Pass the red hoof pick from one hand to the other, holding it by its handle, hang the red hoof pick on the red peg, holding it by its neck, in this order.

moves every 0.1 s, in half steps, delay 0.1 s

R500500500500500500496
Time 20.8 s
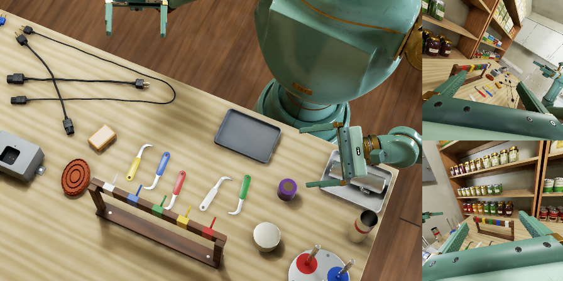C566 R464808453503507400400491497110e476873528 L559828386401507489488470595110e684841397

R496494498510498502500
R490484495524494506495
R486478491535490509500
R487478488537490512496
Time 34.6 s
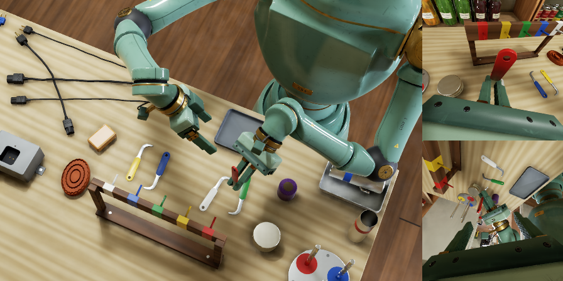C566 R507836404559579481488532594090e460831474 L520874383453563438424506564009e609873405

L468520470517452501500
L466522461513460499500
L468522454508474501500
L472518450
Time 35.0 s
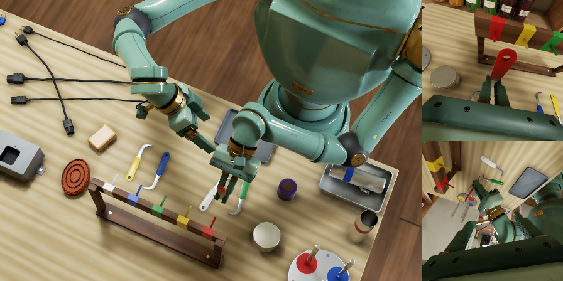C566 R507836404559579481488531594090e460831474 L513878375471569434408501540009e595869410

L480512456
L489506470500500500500
L494502484
L496500493
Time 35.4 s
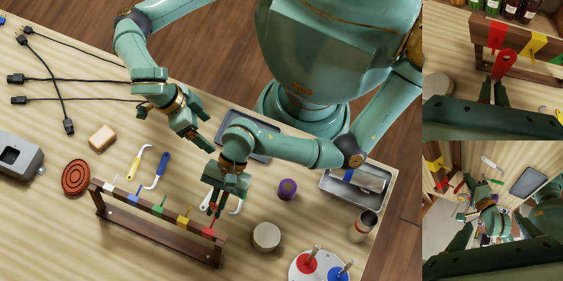C566 R507836404559579481488531594090e460831474 L510880368472570434408500539009e594865407

hold
hold
L501498502
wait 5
R501498502
hold
hold
hold
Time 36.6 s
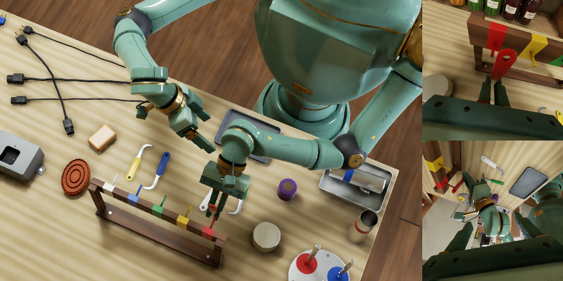C566 R507836404559579481488531594090e460831474 L509880368472569434408500539009e594865407

L503502500
L504506499
L506508498
L505506496
L505506496
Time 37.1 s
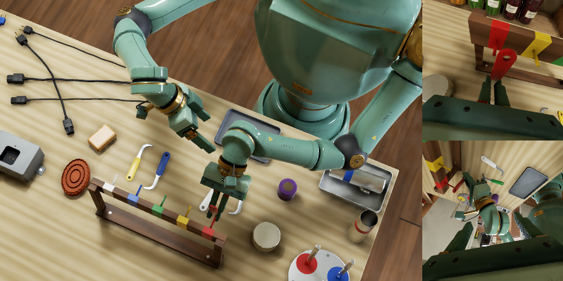C566 R507836404559579481488531594090e460831474 L510882367472570434408500539009e595866406

L506508498
L506508498
L505508496
L505508496
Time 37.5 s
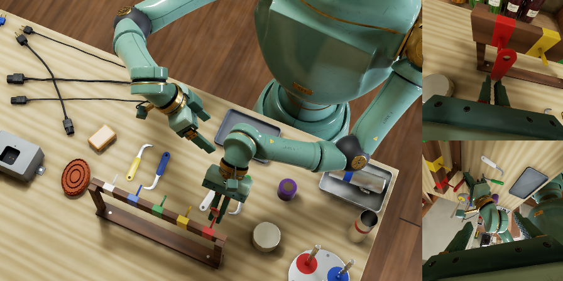C566 R507836404559579481488531594090e460831474 L511884367472569434408500539009e596866406

L506508498
L505506496
L503504495
L499504493
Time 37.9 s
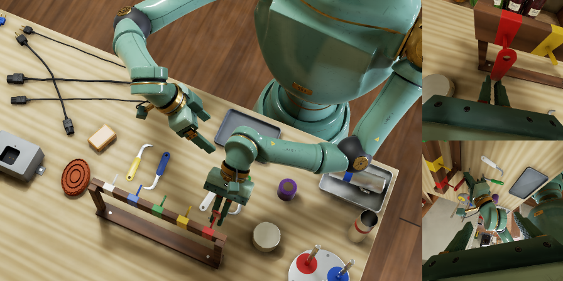C566 R507836404559579481488531594090e460831474 L512886365472569434408500539009e598867405

L498502491
L498500491
L496500493
L495500491
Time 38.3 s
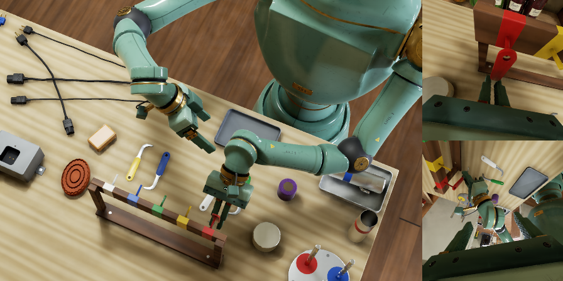C566 R507836404559579481488531594090e460831474 L511886363472570434408500539009e597866405

L495500491
L496500493
L498500491
L496500490
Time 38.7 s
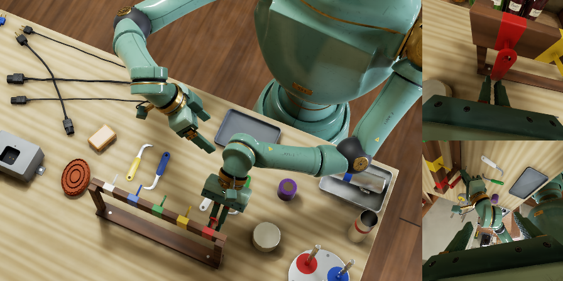C566 R507836404559579481488531594090e460831474 L510887361472570434408500539009e596864404

L496500490
L496500493
L496500493
L498500494
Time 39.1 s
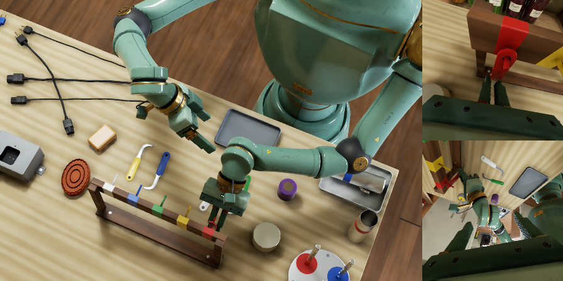C566 R507836404559579481488531594090e460831474 L509887359472570434408500539009e596863403

hold
hold
hold
L500498500500500500527
hold
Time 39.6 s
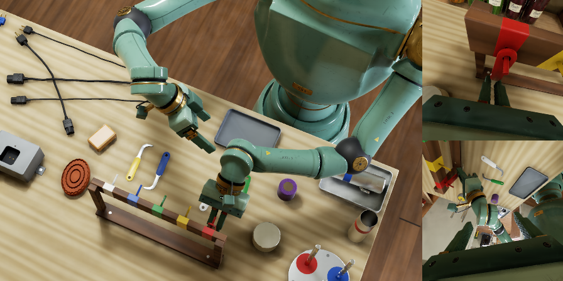C566 R507836404559579481488531594090e460831474 L509887359472570434408500539009e596863403

hold
hold
L502496506498500501505
L506486513
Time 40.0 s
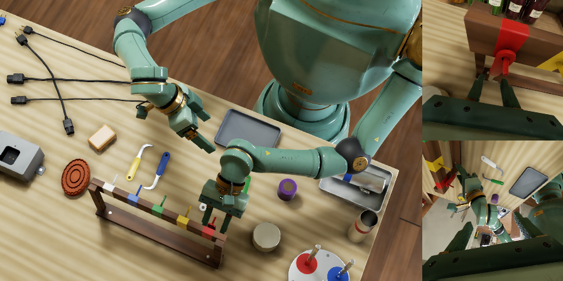C566 R507836404559579481488531594090e460831474 L509887359472569434408500539041e596863403

L511474522500500500506
L515462535
L520454547500500500507
L523444554
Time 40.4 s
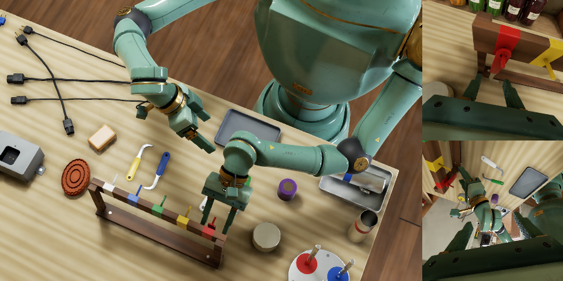C566 R507836404559579481488531594090e460831474 L511881364471569434408500540054e597866405

L525442555500498500504
L521448548
L517458538
L514470528
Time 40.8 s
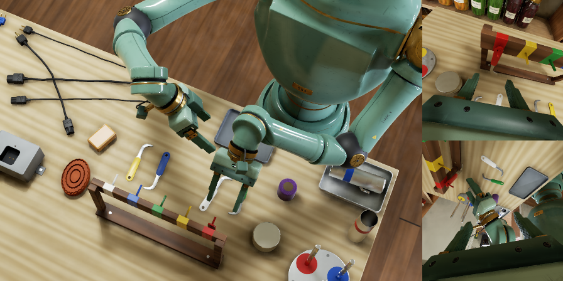C566 R507836404559579481488531594090e460831474 L516870375471569434408499539058e594869411

R501498502 L509482519
L505492509
L501496502502500499503
L500498500
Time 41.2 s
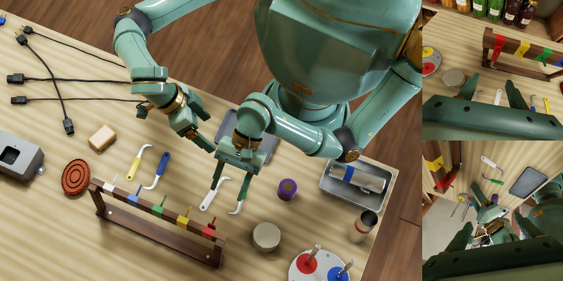C566 R507835404559579481488531594090e459830474 L518866378472569434408500539058e593870414

hold
hold
hold
hold
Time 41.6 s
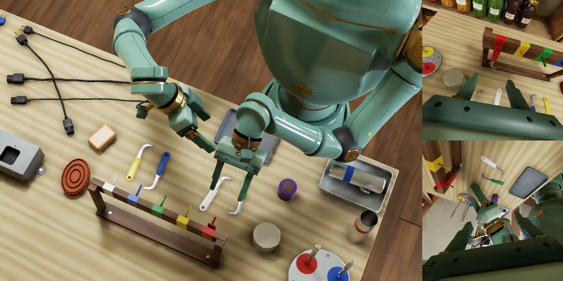C566 R507835404559579481488531594090e459830474 L518866378472570434408500539061e593870414

hold
hold
hold
hold
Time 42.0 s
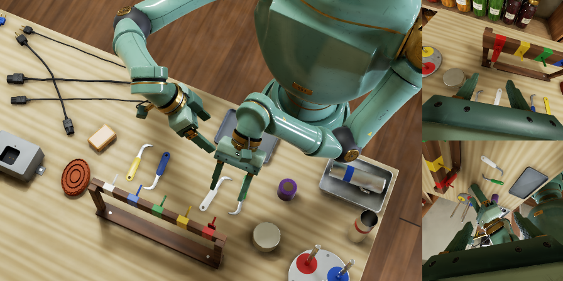C566 R507835404559579481488531594090e459830474 L518866378472570434408500539061e593870414

hold
hold
hold
hold
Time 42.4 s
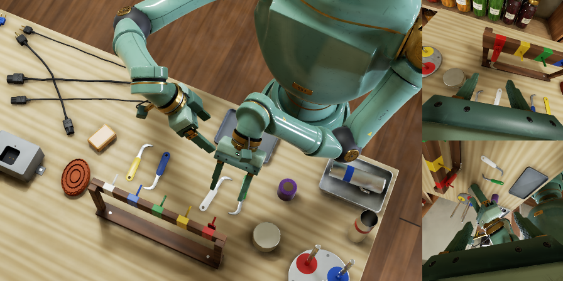C566 R507835404559579481488531594090e459830474 L518866378472570434408500539061e593870414

hold
hold
hold
hold
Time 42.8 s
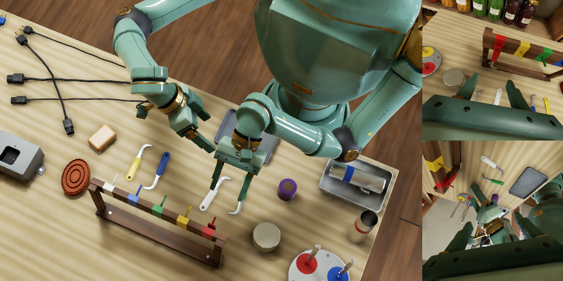C566 R507835404559579481488531594090e459830474 L518866378472570434408500539061e593870414

done
